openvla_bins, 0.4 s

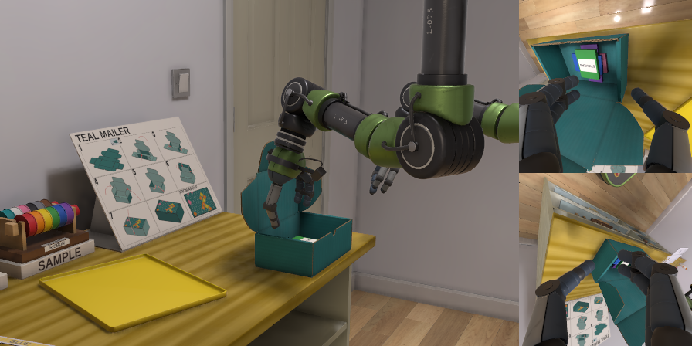R 284 32 1567, -41 88 -23, 14 -19 -97, 33, tips 0 -24 145, 12 26 147, -12 25 147. L 62 76 1348, 7 82 56, -63 47 -62, 74, tips 0 46 146, 12 -45 146, -12 -45 147. Base. Camera 478, 1 -98 -20

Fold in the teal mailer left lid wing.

109 138 110 145 120 123 37 128 133 129 128 122 128 128 122 128 91 108 94 198 138 77 152 128 128 128 128 128 128 128 128 128 128 128 128
